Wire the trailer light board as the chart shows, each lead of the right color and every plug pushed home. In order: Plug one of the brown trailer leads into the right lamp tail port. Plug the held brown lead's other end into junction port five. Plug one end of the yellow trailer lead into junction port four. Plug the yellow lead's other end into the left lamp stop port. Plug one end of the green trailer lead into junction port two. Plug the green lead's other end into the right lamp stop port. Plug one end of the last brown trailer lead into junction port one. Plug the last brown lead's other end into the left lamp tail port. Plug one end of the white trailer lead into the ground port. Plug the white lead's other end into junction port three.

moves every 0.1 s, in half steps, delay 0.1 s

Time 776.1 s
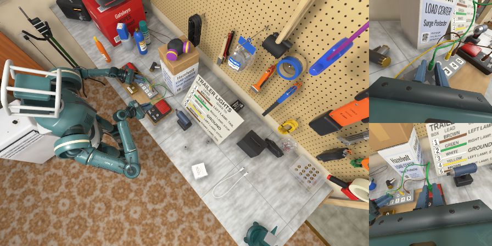C571 R449760368565553554563500423010e431754269 L426800438592537491490500400022e301793448

R496518497499492504500 L471474503504498501500
R492536497497484506500 L456454507509492506500
R487552494495476507500 L452436508516486513500
R485562493497468508500 L465422504517488517500e518484527
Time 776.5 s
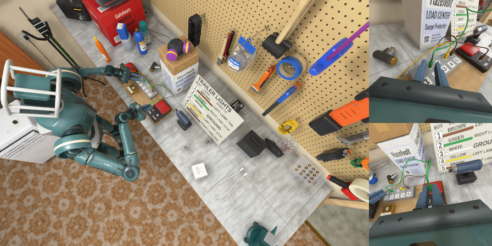C571 R448766368559556558570501428010e429755265 L419793439591541497494505400022e297791448

R485562495499466504500 L486410498511492518500e558470554
R485558495500466500500 L507406493503498517500
R483554493503466496500 L522410487497502516500
R483552493505468493500 L531424485494506513500
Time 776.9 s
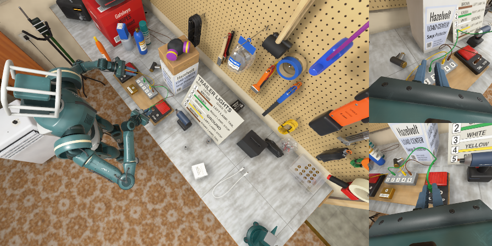C571 R444779366541558570586502448010e423758254 L417773438585552503497511401022e308786457

R487548494505474493500 L537446486490506509500
R492542499505482495500 L534464487489506506500
R497536504503490496500e495502495 L526476490489508506500
R499526506500494498500e500502502 L515486494
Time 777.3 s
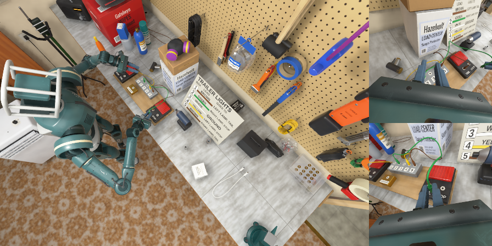C571 R442789366530554579593500464010e417760247 L424762435581558495492503400022e327780464

R501510504500498500500 L506494499498502502500
hold
hold
hold
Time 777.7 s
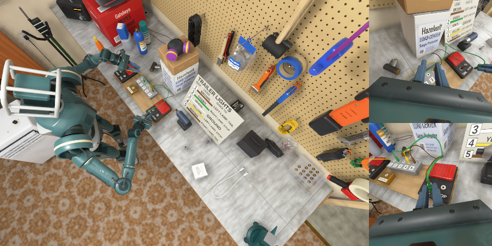C571 R442792366529554579594500466010e417761248 L425761435580559493490501400022e331778464

hold
hold
R510508500
R520516501
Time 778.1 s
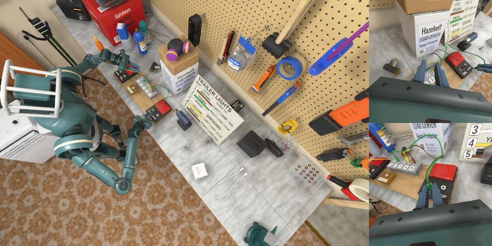C571 R442792366529554579594500466010e417761248 L425761435581559493490501400022e331778464

R534520504502500500500
R541522507
R537520512
R528516513
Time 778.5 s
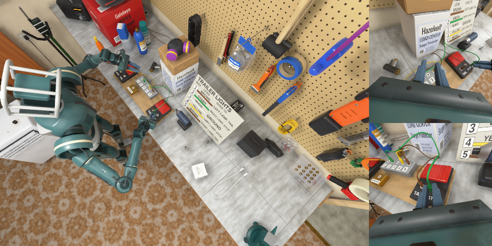C571 R450796367529553580594500466010e418761249 L425761435581559493490501400022e331778464

R519512509
R509512506
R504508503
hold
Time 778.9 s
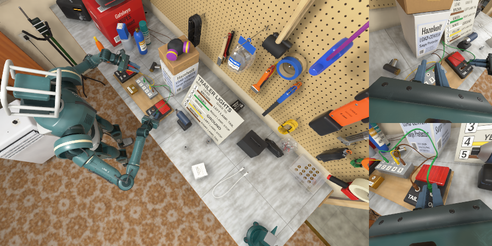C571 R453799370529553580594500466010e420763252 L425761435581559493490501400022e331778464

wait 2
R500502500
R500504500
R500506500
R500510500
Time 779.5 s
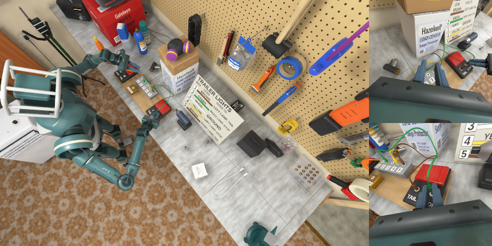C571 R453799369529553580594500466010e420763252 L425761435581559493490501400022e331778464

R500512500
R500512500
R500514498
R500518498498500502500
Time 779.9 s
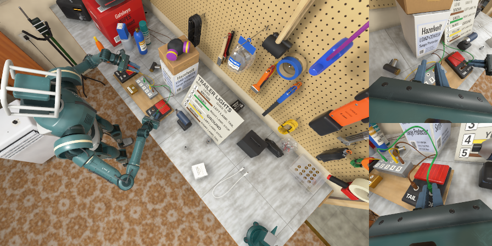C571 R453801370529552580594500466010e419764253 L425761435581559493490501400022e331778464

R500522500
R502526500
R502528500
R502526498
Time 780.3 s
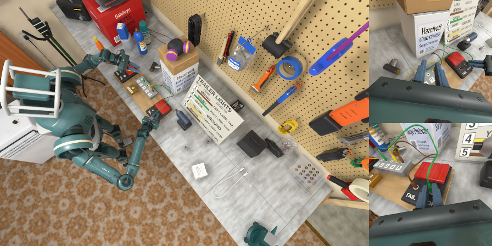C571 R453802369529552580594500466010e419765252 L425761435581559493490501400022e331778464

R502522498
hold
hold
R502508500498500502500e504494501
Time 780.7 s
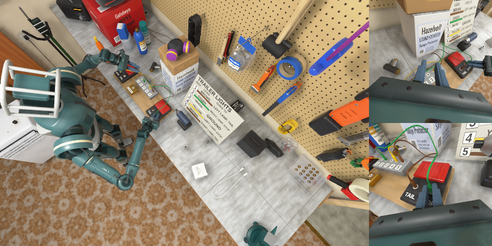C571 R453803369529551581594500466010e418765252 L425761435581559493490501400022e331778464

R500498500500500500500e504492499
R500496500e502496498
hold
hold
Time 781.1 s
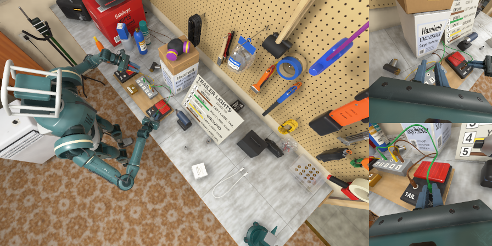C571 R453803369529551581594500466010e419764252 L426761435581559493490501400022e331779464

hold
R500496500500500500514
R500496500500500500511
hold
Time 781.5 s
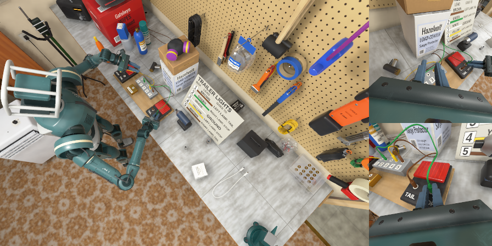C571 R453803370529551581594500466015e419764252 L425761435581559493490501400022e331779464

hold
R499498496 L503500496
R493480483500500498500 L510492486501498496500
R489456466499502496500 L521480471503496494500
